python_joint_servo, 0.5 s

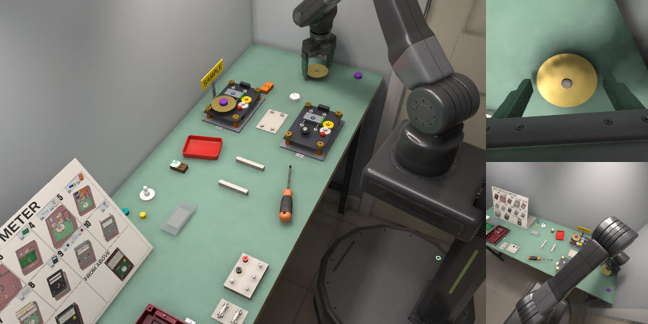R joints 22 56 80 0 43 0, 538 -264 31, 0 0 -100, -37 -93 0, 94. Torso joints 492. Base. Camera -84 889 947, 45 -51 -73, -79 -61 -5
arm.servo_j([0.384, 0.984, 1.405, -0.002, 0.751, 0.000])
arm.gripper.move(0.094)
torso.move(0.492)
base.move(0.000, 0.000, 0.000)

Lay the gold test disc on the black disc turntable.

arm.servo_j([0.384, 0.987, 1.405, -0.001, 0.748, 0.000])
arm.gripper.move(0.090)
